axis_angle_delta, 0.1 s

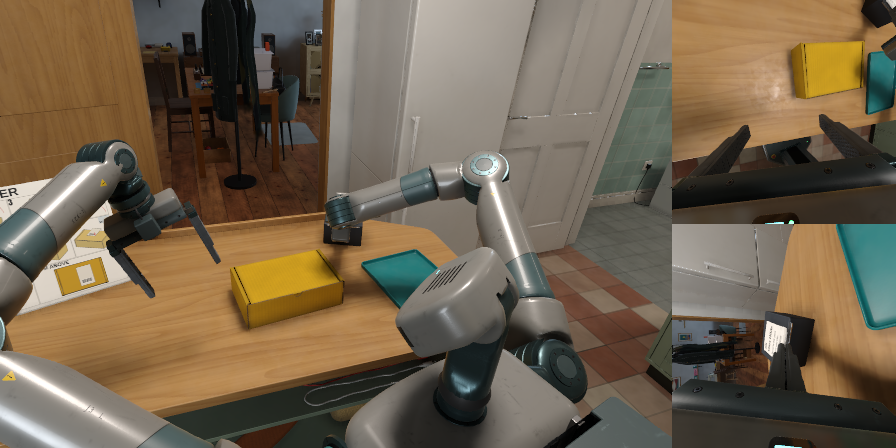R 773 -281 995, 67 -48 -57, -46 34 -82, 0. L 572 230 1110, -4 -34 -94, -9 -94 34, 128. Base. Camera -177 358 1631, 73 -47 -49, -52 -85 5

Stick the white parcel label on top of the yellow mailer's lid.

right position: -0.1 0.1 -0.1; rotation: 0.82 0.56 0.13 0.3; gripper: 0.0
left position: 0.0 0.0 0.0
base: 0.0 0.0 0.0
